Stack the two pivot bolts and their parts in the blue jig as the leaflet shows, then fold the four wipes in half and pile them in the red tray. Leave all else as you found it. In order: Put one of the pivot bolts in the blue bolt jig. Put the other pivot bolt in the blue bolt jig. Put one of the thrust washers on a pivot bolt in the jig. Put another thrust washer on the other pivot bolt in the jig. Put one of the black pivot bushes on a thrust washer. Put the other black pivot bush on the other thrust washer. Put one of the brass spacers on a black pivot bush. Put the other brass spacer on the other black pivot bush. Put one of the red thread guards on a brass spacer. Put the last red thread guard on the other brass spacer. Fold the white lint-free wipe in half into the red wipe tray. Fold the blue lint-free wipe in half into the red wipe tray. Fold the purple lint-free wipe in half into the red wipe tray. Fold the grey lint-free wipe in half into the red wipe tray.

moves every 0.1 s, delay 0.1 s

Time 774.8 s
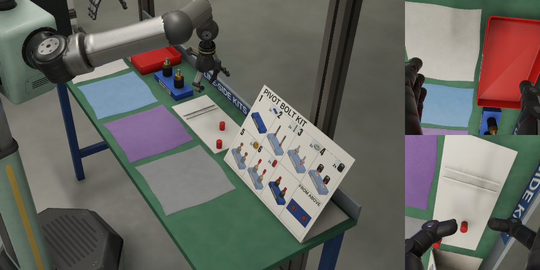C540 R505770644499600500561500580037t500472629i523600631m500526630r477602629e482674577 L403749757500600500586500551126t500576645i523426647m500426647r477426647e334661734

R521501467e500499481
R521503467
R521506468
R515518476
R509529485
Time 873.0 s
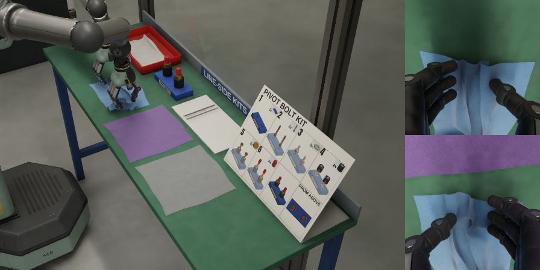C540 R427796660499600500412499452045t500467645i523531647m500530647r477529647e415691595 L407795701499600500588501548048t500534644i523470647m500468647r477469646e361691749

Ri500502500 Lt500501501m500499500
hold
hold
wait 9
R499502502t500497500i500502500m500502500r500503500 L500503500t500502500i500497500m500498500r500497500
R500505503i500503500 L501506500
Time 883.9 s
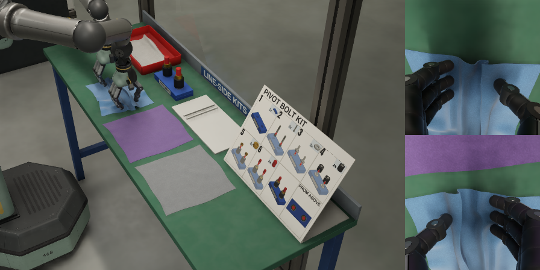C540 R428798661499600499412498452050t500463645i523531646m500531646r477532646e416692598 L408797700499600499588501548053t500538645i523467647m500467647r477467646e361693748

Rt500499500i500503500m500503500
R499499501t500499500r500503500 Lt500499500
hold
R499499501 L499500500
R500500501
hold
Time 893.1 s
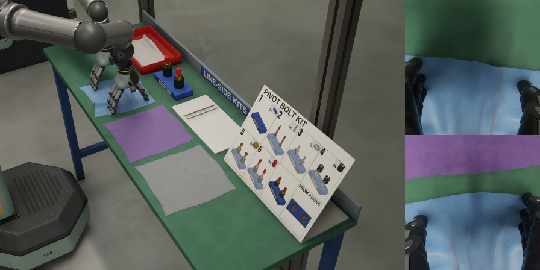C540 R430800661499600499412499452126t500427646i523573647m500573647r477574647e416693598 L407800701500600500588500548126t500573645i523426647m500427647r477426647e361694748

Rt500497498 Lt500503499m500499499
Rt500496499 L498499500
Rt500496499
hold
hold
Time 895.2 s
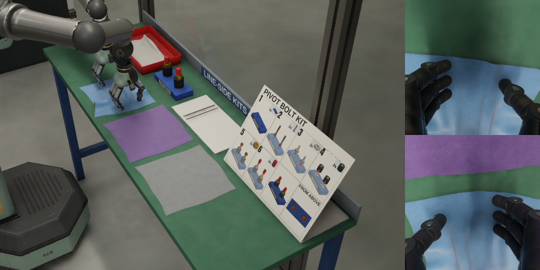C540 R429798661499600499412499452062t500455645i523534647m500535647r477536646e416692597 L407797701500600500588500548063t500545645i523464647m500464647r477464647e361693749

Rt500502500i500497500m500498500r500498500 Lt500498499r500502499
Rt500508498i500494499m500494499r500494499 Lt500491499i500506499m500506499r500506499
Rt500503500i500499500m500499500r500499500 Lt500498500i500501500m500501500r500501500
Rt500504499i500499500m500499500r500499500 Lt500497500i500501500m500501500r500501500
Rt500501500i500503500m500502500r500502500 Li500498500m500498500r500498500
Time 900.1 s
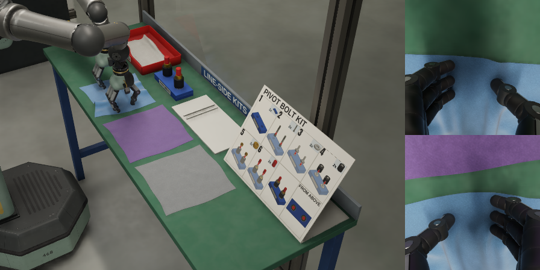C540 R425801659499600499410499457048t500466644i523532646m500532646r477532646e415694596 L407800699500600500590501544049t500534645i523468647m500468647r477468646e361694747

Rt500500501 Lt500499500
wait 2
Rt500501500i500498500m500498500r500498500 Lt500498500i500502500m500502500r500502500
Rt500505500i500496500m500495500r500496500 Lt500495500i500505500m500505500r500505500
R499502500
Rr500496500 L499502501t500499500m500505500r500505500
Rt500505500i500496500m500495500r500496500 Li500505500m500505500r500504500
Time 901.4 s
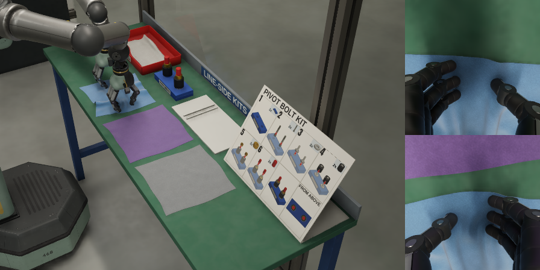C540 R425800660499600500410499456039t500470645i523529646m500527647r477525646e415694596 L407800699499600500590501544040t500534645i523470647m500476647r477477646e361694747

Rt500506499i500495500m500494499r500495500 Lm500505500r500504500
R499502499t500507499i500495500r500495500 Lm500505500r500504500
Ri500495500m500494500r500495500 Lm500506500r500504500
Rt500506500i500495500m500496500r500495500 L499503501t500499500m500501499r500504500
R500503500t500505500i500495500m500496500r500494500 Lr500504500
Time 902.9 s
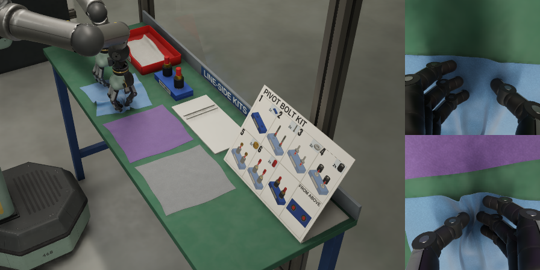C540 R425800659498600499410498456008t500488645i523522647m500513647r477518646e415694596 L407800699500600500590501543035t500534645i523470647m500480646r477490646e361694747

Rt500505500 L500502501
Rt500505500 L500502501i500505500m500502500r500502500
Rt500506500 Lt500497500
Rt500506499 L499503501t500497500m500503500
Rt500504498i500498500m500496499r500498500 Lt500496500i500505500r500501500
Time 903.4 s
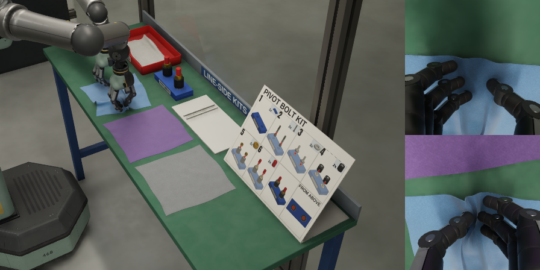C540 R425800660499600500410499457004t500493646i523523647m500515647r477518646e415694596 L407800699499600500590501544028t500528644i523471646m500482646r477494645e361695747

Rt500507496i500495499m500493498r500496499 L499502501m500503500r500501500
Rt500507496 Li500506499r500502500
Lt500496499i500506499m500504499
Li500506499r500502500
R499503500 Lt500496499i500504500
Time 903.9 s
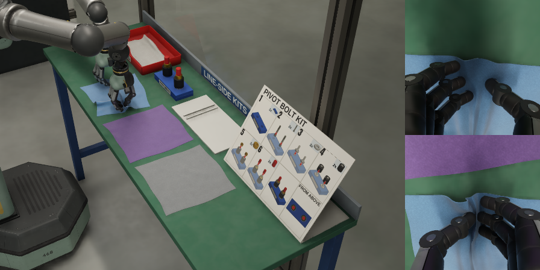C540 R425800659498600499410498457000t500496644i523519646m500513647r477514646e415694596 L407800699499600500590501544026t500526644i523476646m500483646r477496645e361695747

Lr500502500
Lm500505499
L500503501t500497500i500502500
hold
Li500503500
L499502501t500497500r500502500
Lm500503500
Lt500496499r500503499
R499502499 Li500503499m500504499
Lm500504499
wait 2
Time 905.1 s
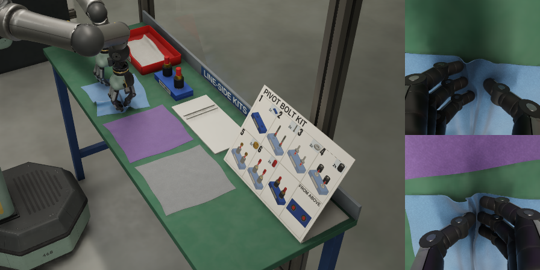C540 R425800659498600499410498456000t500496644i523519646m500513647r477514646e415694596 L407800699499600500590501543020t500524644i523480646m500486646r477498646e361695747

R499503500 L499503501i500501500
hold
L499502501
hold
hold
R499502499 L499503501
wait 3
Rt500507497i500498500r500498500 L499502501t500495499i500502500m500505499r500503499
R499503500t500511495i500496499m500491498r500496499 Lt500491497i500504499m500507498r500505498
Rt500511494m500491497 Lt500490497
R499502499t500511494i500497499r500497499 Lr500504499
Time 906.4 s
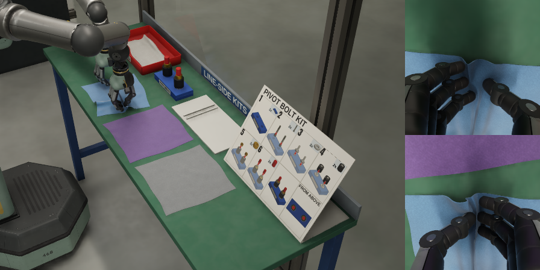C540 R425800659498600499410498457000t500496644i523517646m500514647r477513646e415694596 L407800699500600500590501543017t500522643i523482645m500488646r477500645e361695747

Rm500490497 Lt500493498i500502500m500504499r500504499
Rt500511494 L497502501t500494499i500502500m500503500
Lt500494499i500502500m500503500r500504499
Li500502500m500503500
L499502501t500496500
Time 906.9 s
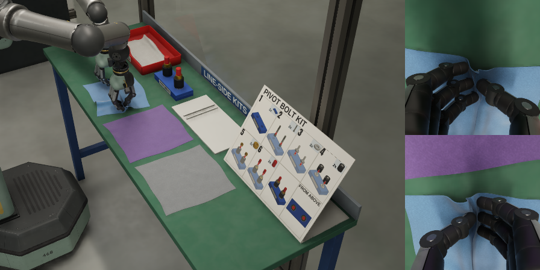C540 R425801659498600500410498456000t500496644i523515645m500514646r477512645e415694596 L407800699500600499590501543002t500514641i523486644m500494644r477504644e361695747

Lt500496499i500502500m500503499
R499503499 Li500503500
Lt500496499m500504499
hold
Lt500496499
Lt500495499
Li500502500m500504499
R499502499
R499500500 L499500502m500505499
R499499500 L499498502t500495498r500503499
R498496500 L499497501i500501500m500506499
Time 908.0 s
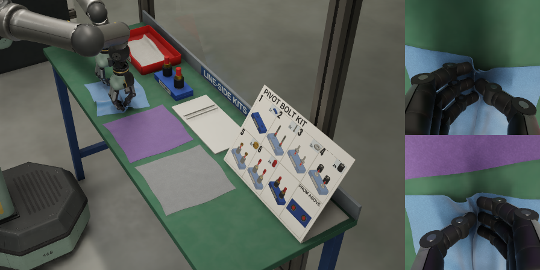C540 R425800660498600499410498456000t500496644i523515645m500514647r477512645e415694596 L407800699500600500590501543000t500512642i523490644m500495645r477504644e361695747

R498493499 L498494501i500501500
R498491500 L498491501t500495498
R498490501 L499490500t500495498i500501500
R499490501 L498491500i500501500m500505498
R499491501 L498491500
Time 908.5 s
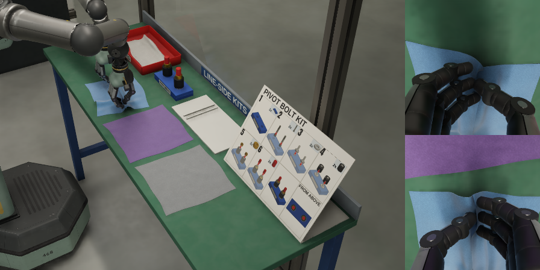C540 R425797659499600499410498457000t500497644i523515645m500514647r477511645e414693595 L407796699499600500590501544000t500510641i523492644m500497646r477506644e361693748

R498491501t500510495 L499491500t500496499i500501500
R498491501 L499491500t500506504i500497502m500500501r500494503
L499495500t500502504i500500502m500503501
R499498500 Li500501501m500500501r500491502
Ri500499500r500499500 Lt500497501i500504501m500500499
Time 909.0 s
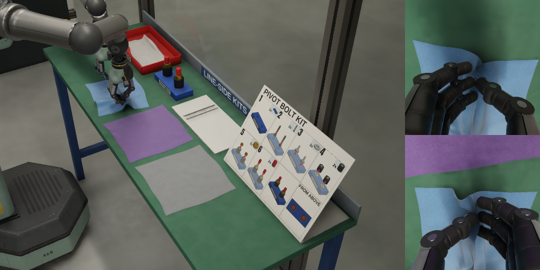C540 R425793660499600499410498457000t500498643i523515645m500514647r477510645e414692594 L407793699499600500590501543000t500513645i523491646m500497647r477502646e361690748

L499499500t500495500i500504500
Lt500494500i500504500m500500499
Lt500498499i500501499m500502499
Rt500507496i500501500m500491497r500501500 Lt500501499i500498500m500501499r500498500
Rt500489502i500512502m500505500r500513502 Lt500514501i500484502m500487501r500484502
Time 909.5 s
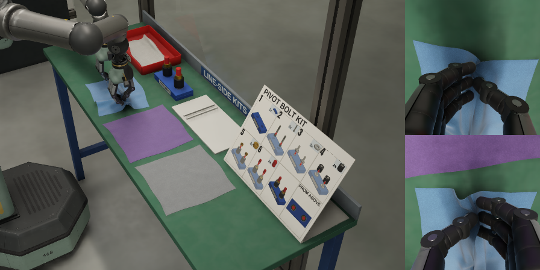C540 R425793660498600499410498457000t500498643i523514645m500514647r477510645e414692594 L407793699499600500590501543000t500509645i523495646m500494647r477497646e361690748

Rt500465504i500524503m500524501r500527503 L498500501t500530501i500468502m500467501r500469502
Rt500459503i500531502m500532500r500532502 Lt500535501i500466501m500462500r500465501
Ri500524500m500526499r500524500 Lt500529499i500476499m500473499
Rt500476498m500515498r500515499 Li500483498m500484498r500481498
Ri500505499
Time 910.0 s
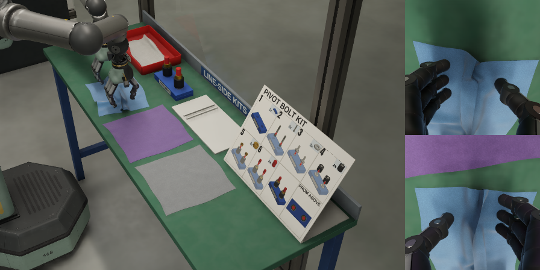C540 R425793660498600499410498457065t500461647i523545647m500544647r477543647e414692594 L407793699499600500590501543068t500543646i523459648m500457648r477460648e361690748

Lr500494499
hold
hold
R498500501
R498501501 L499500500
R499501500
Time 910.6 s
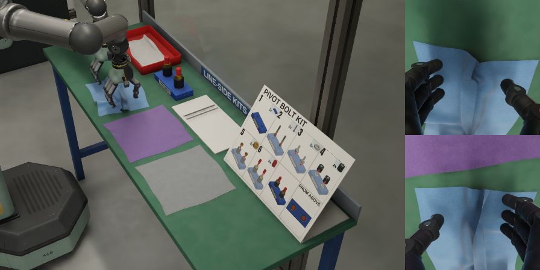C540 R425794660498600499410498457080t500450645i523548647m500548646r477547647e414692594 L407793699499600500590501543079t500549645i523452647m500452647r477452647e361690748

R499501500 L498501500
R499501500 L498501500
R499501500
hold
hold
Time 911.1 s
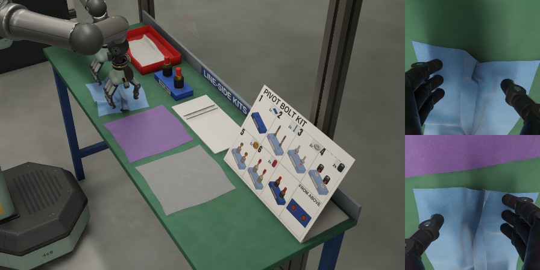C540 R425795660498600499410498457080t500450645i523548647m500548646r477547647e414692595 L407794699499600500590501543080t500549645i523452647m500452647r477452647e361691748

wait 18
R498500500500501500500 L499501501
R497502501500502500500 L499503501500501500500
R496504501500503499500 L500505502500503499500
R496507501500503499500 L500507503500504499500
R495508501500504500500 L500507503500503500500
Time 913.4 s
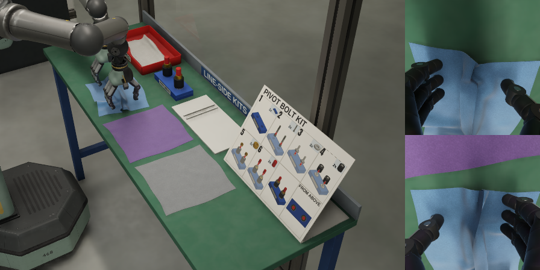C540 R424796660499600499409499459080t500450645i523548647m500548646r477547647e414693595 L407795699500600500591500542080t500549645i523452647m500452647r477452647e361691748

R496507501500504500500 L500508503500503500500
R497505501500503500500 L500506502500503500500
R497503500 L499503501
hold
hold
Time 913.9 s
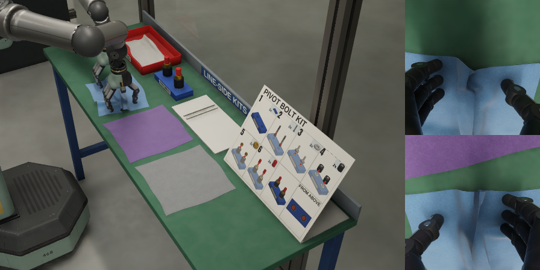C540 R423800660499600499407499464080t500450645i523548647m500548646r477547647e415695596 L408799700499600500593501537080t500549645i523452647m500452647r477452647e361693747

L499499501
hold
hold
hold
R499500500 L498500500
R499501500 L498501500
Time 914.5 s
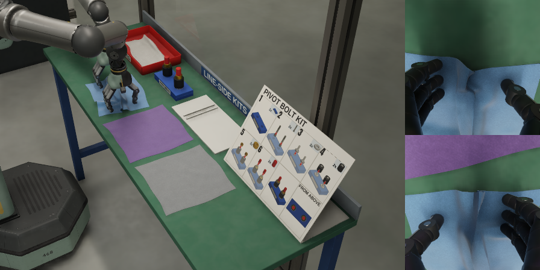C540 R423800660499600499407499464080t500450645i523548647m500548646r477547647e415695596 L408799700499600500593501537080t500549645i523452647m500452647r477452647e361694747

R498502500 L499502500
R498502501 L499502500
R499503501 L499502500
Ri500501500 L499503500t500501500
Rr500501500
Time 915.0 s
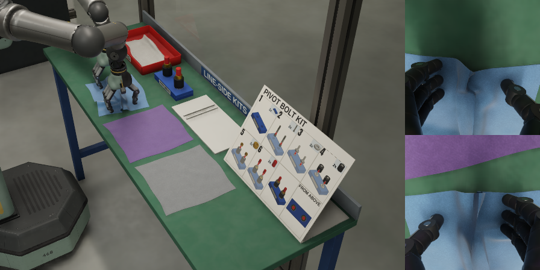C540 R423801660498600499407498464080t500450645i523548647m500548646r477547647e415695596 L408800700500600500593500537080t500549645i523452647m500452647r477452647e361694747

hold
Lt500501500i500501500
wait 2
Lm500501500
Rt500504500i500496500m500496500r500496500 Lt500497500i500504500m500504500r500504500
Rt500507500i500492500m500492500r500493500 L499502500t500493500i500508500m500507500r500507500
Rt500511500i500489500m500489500r500489500 Lt500490500i500511500m500510500r500511500
Rt500512500i500487500m500488500r500488500 Lt500489500i500512500m500512500r500512500
R499502500i500488500m500488500r500488500 Lt500490500i500512500m500512500r500512500
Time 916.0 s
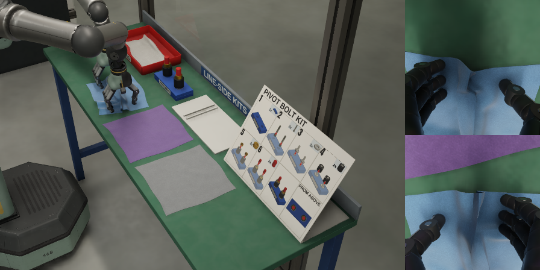C540 R423801660498600499407498464071t500454645i523544646m500542646r477543647e415695596 L408800700499600500593501537071t500545645i523457646m500457647r477458647e361694747

Rt500510500i500488500m500488500r500488500 Lt500490500i500512500m500512500r500512500
Rt500511500i500488500m500488500r500488500 Lt500488500i500512500m500512500r500512500
Rt500512500i500488500m500488500r500488500 Lt500488500i500512500m500512500r500512500
Rt500512500i500488500m500488500r500488500 Lt500488500i500512500m500512500r500513500
Rt500513500i500488500m500489500r500487500 Lt500501500i500512500m500511500r500511500
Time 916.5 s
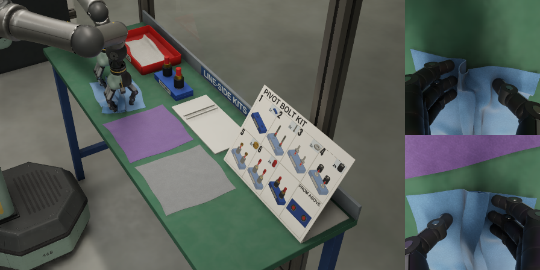C540 R423800660498600499407498464048t500463645i523534647m500529647r477532647e415695596 L408800700499600500593501537048t500537645i523467647m500471647r477471647e361694747

R500502500t500513500i500501500m500495500r500492500 Li500500499m500505500r500507500
Rt500503499i500498499m500499500r500497499 L500502502t500497499i500501499m500501500r500503499
Rt500510496i500492498m500494498r500490497 Lt500486498i500505499m500503499r500506498
R500502500500501499500t500517493i500487497m500489497r500485496 L501502502501500499500t500478495i500510498m500507497r500511497
Rt500521492i500486497m500488496r500482496 L500502502t500477493i500511497m500511496r500514496
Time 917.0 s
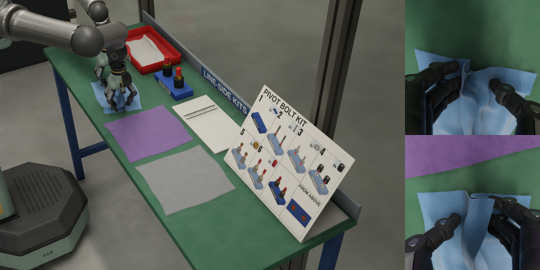C540 R423801660498600500407498464022t500477644i523526646m500517646r477527647e415695596 L408800700499600499593501537032t500529645i523475646m500480647r477477647e361694747

Ri500489498m500491497 Lt500482494i500511498m500512497r500512497
R499501501t500510497i500491499m500493499r500492499 Lt500488496i500511498m500509498r500509498
R499501501t500505499i500494499m500494499r500495499 L499501501t500492498i500509499m500507499r500507499
Rt500502501i500497500m500495500r500498500 Li500507499m500507499r500505499
R499502500t500499502i500499501m500497500r500500501 L499501501t500498500i500503500m500506499r500503500
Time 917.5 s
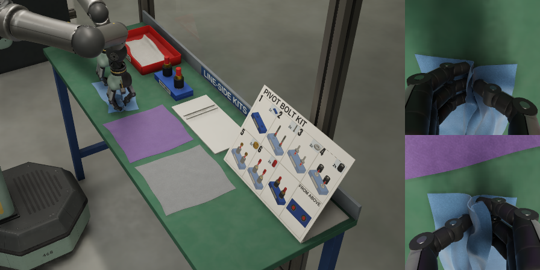C540 R423801660499600500407499465000t500492640i523513644m500509644r477510644e415695596 L408800700500600500593500537002t500510639i523488644m500490644r477491643e361694747

Rt500497503i500502502m500497501r500501502 L499502501t500501502i500500501m500504500r500501501
R499503500t500496503m500498501r500502502 Lt500503502i500498501m500503500r500500501
Rt500496502 Lt500504503i500498502m500502501r500499502
R499503500 L500503501t500504503i500497502m500501501
Rt500498501m500499501 Lt500504502r500498501
Rt500498501i500503501r500502501
R500502500t500498501 L499503501r500498501
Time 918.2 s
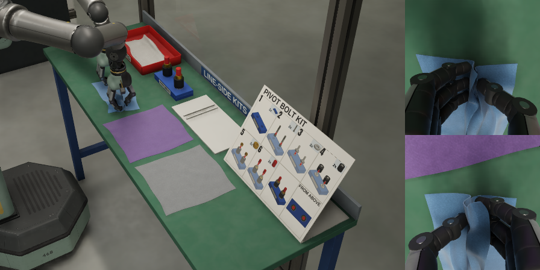C540 R423801660499600500407499464005t500486644i523513645m500509646r477511645e415695596 L408800700500600500593500536006t500514643i523489645m500491645r477492645e361694747

Rt500498501m500500501 L499502501t500504501m500501501
Rt500498501
Rt500498501i500502501r500502501 Lt500503502
Lm500500501
Lt500502501
hold
R499502500i500502501
L500502501
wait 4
R499503500
hold
R499502500
hold
hold
R499503500
hold
hold
Rt500499500i500501501m500499500r500501500 Lt500500501m500501500
Rt500505498i500499500m500496499r500498499 Lt500496499i500502500m500504499r500502500
Rt500510496i500496499m500494498r500495498 Lt500490497i500505499m500507498r500505499
Rt500513494i500494498m500492497r500494498 Lt500487495i500507498m500509497r500507498
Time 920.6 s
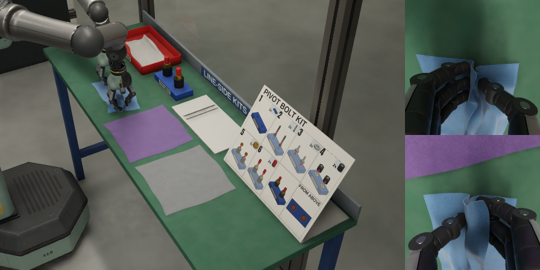C540 R423801660499600500407499465006t500485644i523513645m500508646r477511645e415695596 L408800700500600500593500536007t500516644i523488646m500491646r477491646e361694747

R500502500 Lm500509497r500507497
Rt500509496m500492498r500497499 L500502501t500490495i500505498
Lm500510497r500505498
hold
Rr500498500 Lt500490496
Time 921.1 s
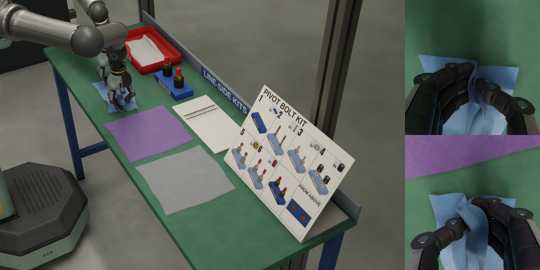C540 R423801660499600500407499464000t500491642i523508644m500508646r477506644e415695596 L408800700500600500593500536002t500511643i523493645m500492646r477495645e361694747

hold
Ri500498500
Rm500491497r500498499
Rt500509496 Lr500505498
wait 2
R499500500 L500500501
R499498500 L500498501
R500494500500499500500m500490497 L499494501500499500500i500504499
R499490500 L499489501t500489495
R498485501500499499500r500498500 L498485500500499500500
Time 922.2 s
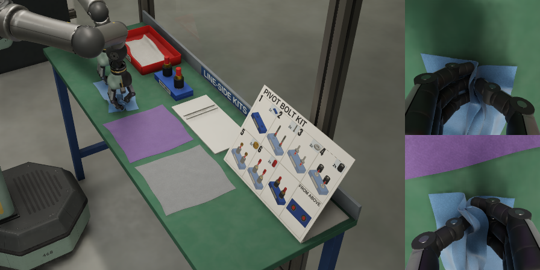C540 R423800660499600500407499464000t500491642i523507644m500509646r477505644e415695595 L408799700500600500593500537002t500511643i523493645m500492647r477495645e361693747

R498482501500498499500i500499500 L497483500m500510496r500505499
R499481501t500509497 L498482501500498499500
R499482500500499500500r500498499 L498482500
R499483501500498500500i500499499m500489496 L498482501500499500500i500503499m500511496
R501482502t500509496i500498499m500488496r500498499 L498482501500498501500
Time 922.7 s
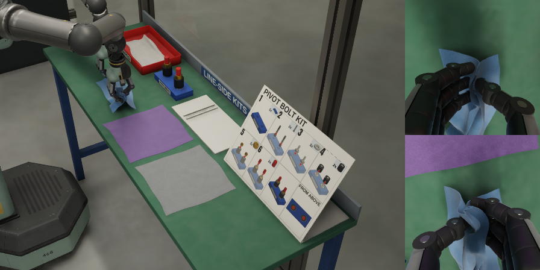C540 R423791660499600500408499462000t500492642i523506644m500509647r477504644e413692593 L408790700501600500592500539002t500511643i523494645m500492647r477497645e361688749

R501482502500499500500 L497482500
R500482502500498500500t500509496r500498500e500487503 L497482500500499500500t500488495
R501481503m500487495e500482503 L497481500500499500500
R501483503500499500500t500510495 L496483501500499500500r500504498
R500486502500499500500i500498500r500498499 L497486501500499500500i500504499
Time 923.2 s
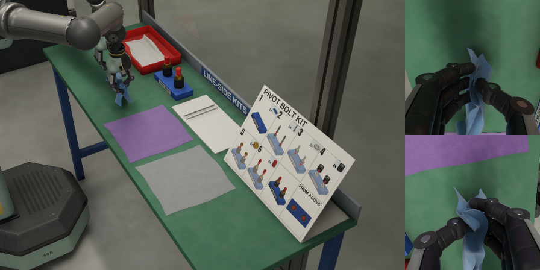C540 R424782661500600500409500459000t500492643i523505644m500509648r477503644e413686593 L407782700500600500591500541002t500512643i523494645m500492647r477497645e360683751

R500489501e500491503 L498489501500499500500
R500492501500499500500e500490503 L498492500500499500500
R500494501e500493503 L498494500
R499497501
hold
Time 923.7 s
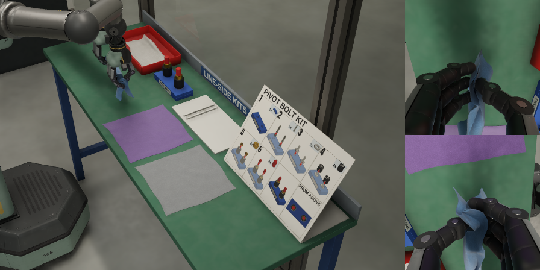C540 R425776662500600500410500457000t500492643i523504644m500509648r477502644e412682593 L407775700500600500590500543002t500512643i523495645m500492647r477497645e359680752

hold
hold
hold
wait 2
R498499502 L498499502
R497499504500500499500 L497499505500500499500
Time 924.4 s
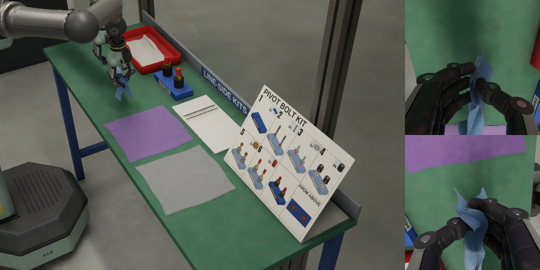C540 R425776662500600500410500457000t500492643i523504644m500509648r477502644e412681594 L407775700500600500590500543002t500512643i523495645m500492647r477497645e359680752

R496499508 L495499508
R495499511500499499500 L494499510500499499500
R493499514 L493500514501499499500
R492499517501499499500 L492500517501499499500
R492499518501499498500 L491500518501499498500
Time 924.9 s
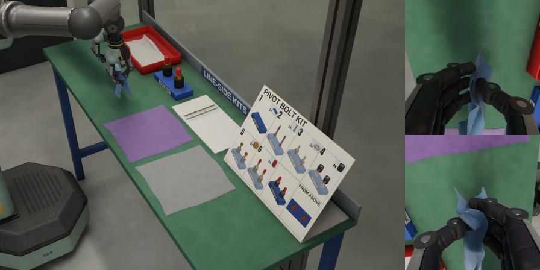C540 R423776667501600501410501456000t500492643i523504644m500509648r477502644e414681598 L404775706501600501590499544002t500512643i523495645m500492647r477497645e358679757

R492499518 L491499518
R492499518501499498500 L491499518501499499500e494495514
R493499518 L492500518501499499500e493490513
R493499518501500499500 L492500517501499499500e493487510
R493500518501499499500 L491499518501499499500e493490511
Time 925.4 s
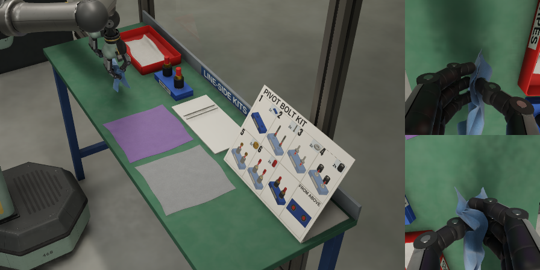C540 R420776677504600502411504455000t500492643i523504644m500509648r477502644e418679606 L400776716504600502589495545002t500512644i523495645m500492647r477497645e354676766

R492500518501499498500 L491499518
R492499518 L491499518500500498500
R492499518501499499500 L491500518501499498500
R492499519501499499500 L491500519
R493499518501499498500e503497519 L491500518501499499500
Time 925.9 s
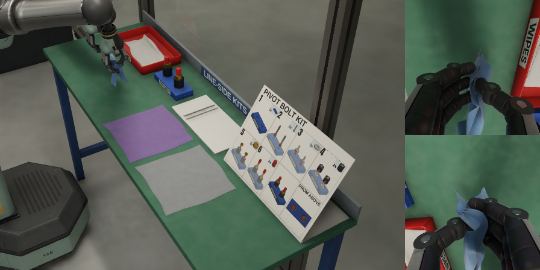C540 R416777687506600504412507454000t500492643i523504644m500509648r477502644e420679616 L396776725507600504588492547002t500512644i523495645m500492647r477498645e350673774

R493499518e502495522 L492500518
R494500519501499498500 L493500518501499498500
R495501518 L494500518
R496501518501499499500 L495501519501499499500
R497501519501499498500 L497501519501499499500
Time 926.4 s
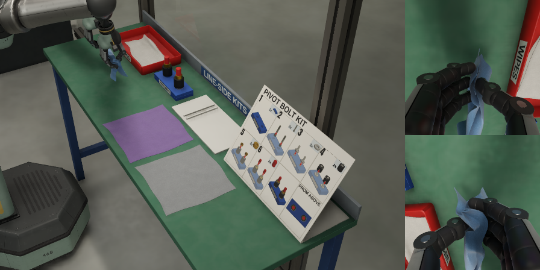C540 R414777697509599505413510452000t500492643i523504644m500509648r477502644e421677626 L393776735509599505587490548002t500512644i523495645m500492647r477498645e345673782

R497501520 L497502519501499498500
R497501519501500499500 L498502519
R498502518501499499500 L498502519
R499502519501499498500 L498502519501499498500
R499502519501499498500 L498502518
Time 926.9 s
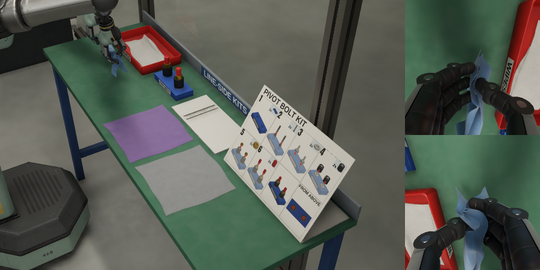C540 R413778706511599506414513451000t500492643i523504644m500509648r477502644e422678636 L393777745511599506587488549002t500512644i523495645m500492647r477498645e340673788

R498502518501499498500 L498502518501499498500
R499502518 L499503519
R501502518501500498500 L500503519501499499500
R503503517501499498500 L504503518501499498500
R506504516 L506504516m500511496
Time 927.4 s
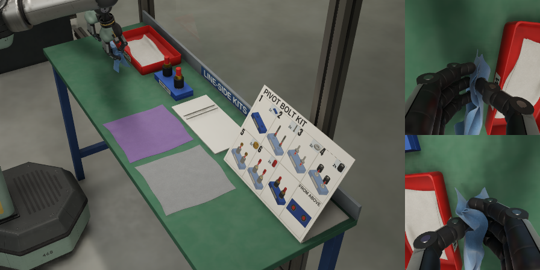C540 R414780718514599508415516450000t500492643i523504644m500509648r477502644e421679646 L393779756514599508585484550002t500512644i523495645m500492647r477498645e336674793

R510505513 L509505513
R512506511 L512506511t500487494
R513506509501500499500 L514506510
R515505508e499503507 L514505509
R515505508e498502510 L514505509
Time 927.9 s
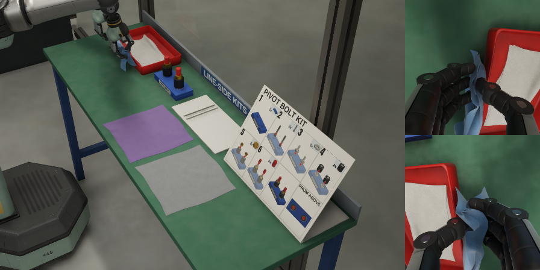C540 R420784725515598509415517450000t500492643i523504644m500509648r477502644e421682652 L400783763514599509585483550002t500512644i523495645m500492647r477498645e336677794

R515504509 L515505509
R515503509 L515504509
R515503508 L515502509
R515503509 L515502509
R515501509 L515502509500500499500
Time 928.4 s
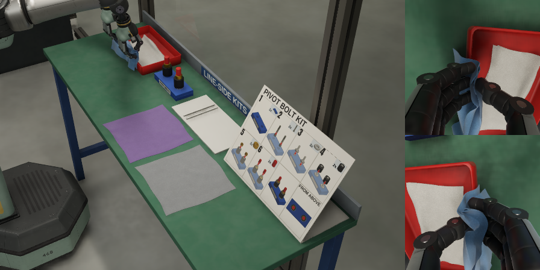C540 R429786730515598509415517450000t500492643i523504644m500509648r477502644e420683656 L409785768514599509585483550002t500512644i523495645m500492647r477498645e339680792

R516500509 L516501509
R515501509 L515500510
R515502509 L515502509
R515503508 L514503509
R514505508 L514505509
